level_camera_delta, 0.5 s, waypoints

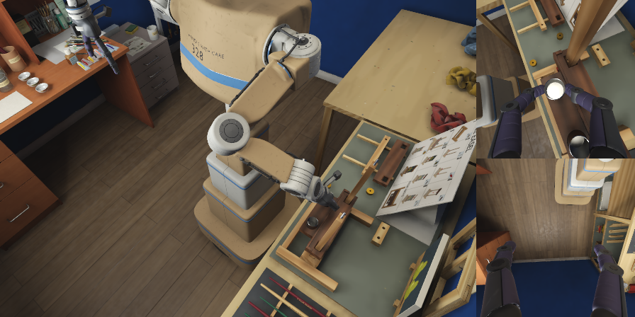R -454 558 841, 0 100 0, 73 0 -68, 126, tips 0 -74 146, 0 74 147. L 234 910 538, 44 83 34, 53 6 -84, 28, tips 0 21 146, 0 -23 146. Base. Camera 1100, -5 79 62, 100 6 0

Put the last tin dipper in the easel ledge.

R500500500 L502514500500500498485t500489496i500515495
